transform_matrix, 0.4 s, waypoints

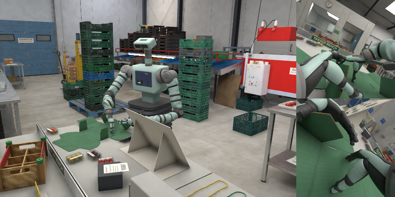R 506 56 13, 2 2 -100, 58 81 2, 81, tips 12 -10 103, 17 88 105, 2 91 105. L 436 95 70, 19 -96 -20, -97 -15 -19, 81, tips 14 18 100, 17 -95 100, 3 -96 102. Base. Camera 1588 1293 655, -75 -62 -24, -64 77 1
right matrix: -0.812 0.583 0.016 0.506 0.583 0.812 0.019 0.056 -0.001 0.025 -1.000 0.013; gripper: 0.081; thumb: 0.012 -0.010 0.103; index: 0.017 0.088 0.105; middle: 0.002 0.091 0.105
left matrix: -0.158 -0.969 0.188 0.436 -0.228 -0.150 -0.962 0.095 0.961 -0.195 -0.197 0.070; gripper: 0.081; thumb: 0.014 0.018 0.100; index: 0.017 -0.095 0.100; middle: 0.003 -0.096 0.102
base: 0.000 0.000 0.000

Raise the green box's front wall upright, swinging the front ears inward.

right matrix: -0.815 0.580 -0.003 0.505 0.580 0.815 0.003 0.055 0.004 0.001 -1.000 0.005; thumb: 0.013 -0.011 0.102; index: 0.017 0.090 0.104; middle: 0.005 0.090 0.107
left matrix: -0.190 -0.980 0.065 0.487 -0.109 -0.045 -0.993 0.089 0.976 -0.196 -0.099 0.084; thumb: 0.012 0.018 0.100; index: 0.017 -0.096 0.100; middle: 0.003 -0.096 0.101
